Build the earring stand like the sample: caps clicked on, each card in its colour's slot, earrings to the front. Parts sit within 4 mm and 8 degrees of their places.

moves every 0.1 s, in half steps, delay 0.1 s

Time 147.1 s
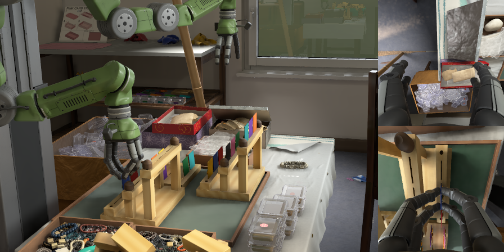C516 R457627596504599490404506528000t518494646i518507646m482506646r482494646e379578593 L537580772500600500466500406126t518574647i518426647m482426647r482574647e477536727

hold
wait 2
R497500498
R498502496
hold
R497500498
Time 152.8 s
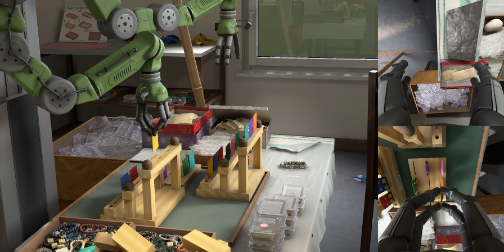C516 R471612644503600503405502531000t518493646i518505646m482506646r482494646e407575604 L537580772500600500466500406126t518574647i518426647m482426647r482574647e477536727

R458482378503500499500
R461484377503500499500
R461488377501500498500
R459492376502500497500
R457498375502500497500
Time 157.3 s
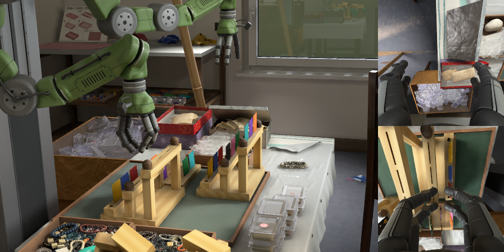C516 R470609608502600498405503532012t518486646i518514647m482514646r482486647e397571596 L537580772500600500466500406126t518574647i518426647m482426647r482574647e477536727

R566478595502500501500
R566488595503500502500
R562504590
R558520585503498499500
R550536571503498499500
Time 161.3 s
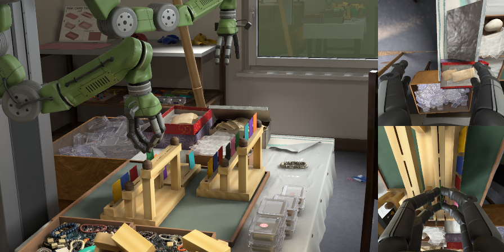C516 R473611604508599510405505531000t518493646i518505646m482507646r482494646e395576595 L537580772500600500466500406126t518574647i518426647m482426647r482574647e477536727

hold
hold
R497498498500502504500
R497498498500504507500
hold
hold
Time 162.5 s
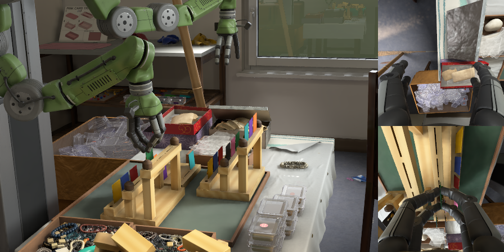C516 R473611604506599510406502534000t518493646i518505646m482507646r482494646e396575595 L537580772500600500466500406126t518574647i518426647m482426647r482574647e477536727

R499502497
R498506499
R498508496
R498506496497500501500
R498504496493500503500
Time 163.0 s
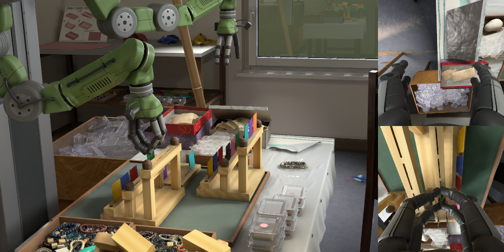C516 R473612603507599509406504535000t518493646i518505646m482507646r482494646e396576595 L537580772500600500466500406126t518574647i518426647m482426647r482574647e477536727

R500506504488500504500
R501508510481500505500
R500506507486500503500
hold
hold
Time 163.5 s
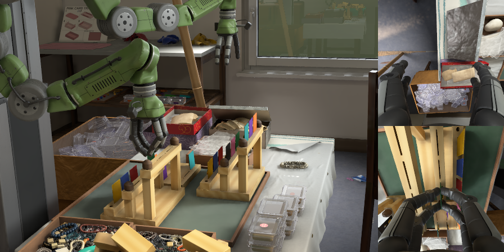C516 R474614604504600498406504535000t518493646i518505646m482507646r482494646e398575596 L537580772500600500466500406126t518574647i518426647m482426647r482574647e477536727

R498498499500500500500
hold
hold
R497504501t500508497i500489496m500488495r500511495
R497508501t500503499i500496499m500496499r500504499
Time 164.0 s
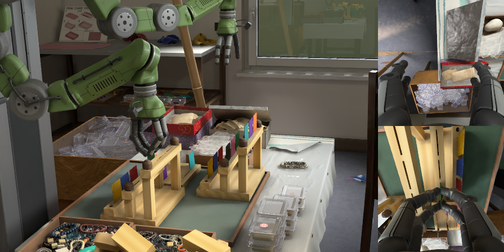C516 R474614604503600498406504535000t518493646i518506646m482507646r482494646e399576596 L537580772500600500466500406126t518574647i518426647m482426647r482574647e477536727

R497506501t500499500i500501500m500501500r500499500
Rt500499500m500501500r500499500
Rt500498499i500502499m500502499r500498499
Rt500498499i500502499m500502499r500498499
R498490499t500495500i500506500m500505500r500494500
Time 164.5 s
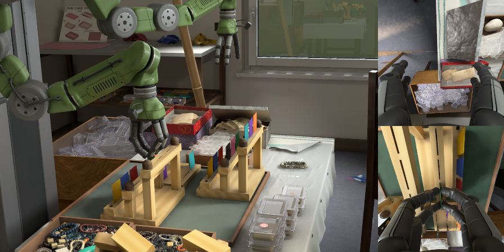C516 R474615605503600498406504535002t518490645i518508646m482509646r482492646e398576596 L537580772500600500466500406126t518574647i518426647m482426647r482574647e477536727

R497480501
R496462507i500505501
R494450517
R490466539501500503500m500501500r500499500
R487494560501498503500i500501500r500499500
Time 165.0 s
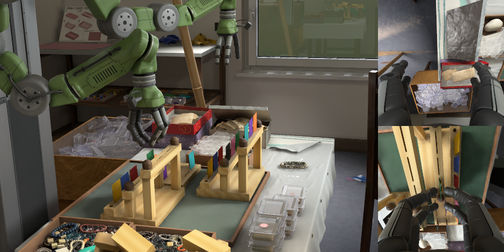C516 R473607608504600498406504535011t518486646i518514647m482513646r482486646e400572596 L537580772500600500466500406126t518574647i518426647m482426647r482574647e477536727

R484528579501496503500
R483558593503496502500
R481578596503498502500
R480584589503498502500
R485576566
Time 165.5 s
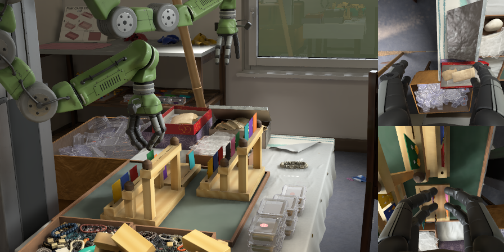C516 R468622633500600499405501532012t518486646i518514647m482514646r482486646e402579600 L537580772500600500466500406126t518574647i518426647m482426647r482574647e477536727

R489562540
R494536517
R497512505503500499500
hold
hold
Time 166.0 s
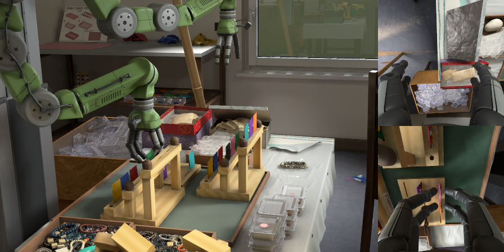C516 R467631639500600500405500532012t518486646i518514647m482514646r482486646e401581601 L537580772500600500466500406126t518574647i518426647m482426647r482574647e477536727

R499514497t500502500i500497500m500498500r500502500
R501524498t500504500i500495500m500496500r500505500
R504518498i500495500m500496500
R505504496t500504501i500494500m500496500r500505500
R503500495t500504501i500494500m500496500r500505500
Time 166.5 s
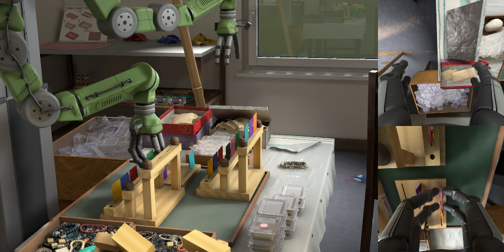C516 R468635639500600500405500532003t518490646i518509647m482510646r482490647e402582601 L537580772500600500466500406126t518574647i518426647m482426647r482574647e477536727

R499496497t500504500i500495500m500496500r500505500
R498486499t500505500m500495500r500505500
R498474496t500503499i500495498m500497499r500503499
R497454482503500499500t500507496i500489494m500491495r500509495
R497434463t500511494i500482491m500485492r500515492
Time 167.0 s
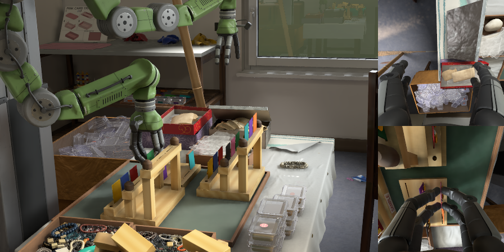C516 R469631638500600500405500532000t518493647i518507648m482508647r482493647e402581601 L537580772500600500466500406126t518574647i518426647m482426647r482574647e477536727

R497420440504500498500t500512494i500482491m500484492r500516492
R497414421505498496500
R496416408505498496500
R494420403505500496500
R495426398505500496500
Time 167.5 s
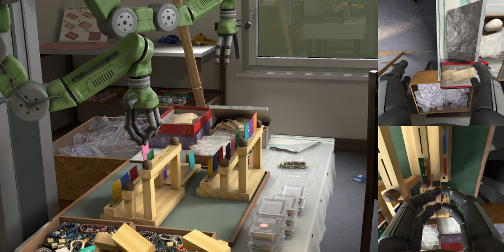C516 R468607616504600506405502531000t518493646i518506647m482507646r482494646e396574596 L537580772500600500466500406126t518574647i518426647m482426647r482574647e477536727

R496436396503500495500
R496460404502500497500
R496486415504500498500
R497520437
R497548458501500498500
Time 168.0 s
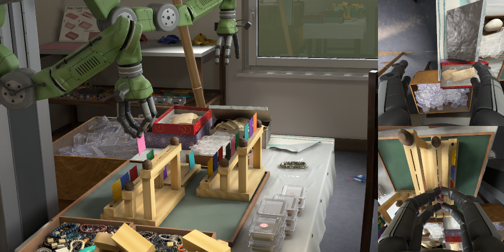C516 R468600593507599511405503531000t518493646i518506647m482507646r482494646e393569594 L537580772500600500466500406126t518574647i518426647m482426647r482574647e477536727

R498560477
R496554491
R497532498
hold
hold
